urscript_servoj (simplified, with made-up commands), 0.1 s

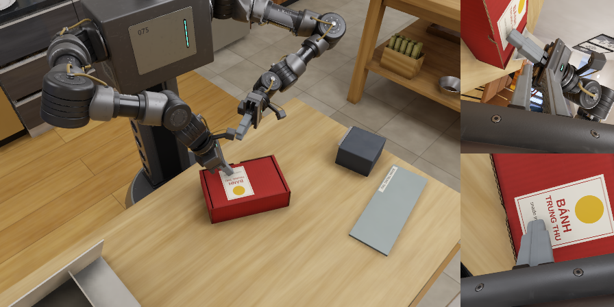R joints 107 20 -119 111 -38 -6 -70, 529 -37 83, 23 42 -88, 93 -37 6, 0. L joints 73 47 -109 131 20 -22 -23, 473 43 145, 49 -86 -16, 15 -9 98, 14. Torso joints 659. Base. Camera 1157 -430 938, -58 37 -73, 57 82 -3
right: servoj([1.8630, 0.3468, -2.0728, 1.9324, -0.6625, -0.1093, -1.2297])
right: rq_move(255)
left: servoj([1.2664, 0.8249, -1.9058, 2.2833, 0.3435, -0.3871, -0.4079])
left: rq_move(222)
set_torso([0.659])
set_base([0.000, 0.000, 0.0000])

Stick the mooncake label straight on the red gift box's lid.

right: servoj([1.8767, 0.3476, -2.0664, 1.9378, -0.6728, -0.0951, -1.2187])
right: rq_move(252)
left: servoj([1.2670, 0.8248, -1.9056, 2.2853, 0.3434, -0.3892, -0.4082])
set_base([0.000, 0.000, 0.0001])
